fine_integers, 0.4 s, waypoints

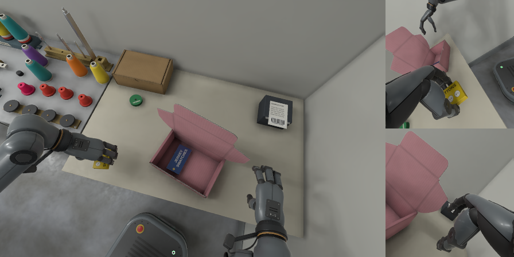R 558 -182 160, 42 10 -90, 87 22 43, 72, tips 17 2 124, 28 90 125, 6 91 125, -17 91 121. L 379 296 79, 0 0 -100, -43 90 0, 45, tips 17 -15 124, 26 -77 125, 6 -77 124, -15 -76 121. Base. Camera 410 -22 695, 35 16 -92, 51 -86 5
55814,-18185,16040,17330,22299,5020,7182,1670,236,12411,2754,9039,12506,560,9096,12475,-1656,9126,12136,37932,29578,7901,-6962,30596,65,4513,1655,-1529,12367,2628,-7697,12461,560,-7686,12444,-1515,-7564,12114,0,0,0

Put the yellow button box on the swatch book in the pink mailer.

55908,-18201,15953,17341,22312,5015,7188,1679,245,12418,2736,9055,12513,560,9118,12476,-1695,9163,12140,45572,16019,11792,-3345,31273,12,3028,1726,-2814,12223,2545,-6874,12357,560,-7414,12399,-1537,-7416,12050,-3,0,-3
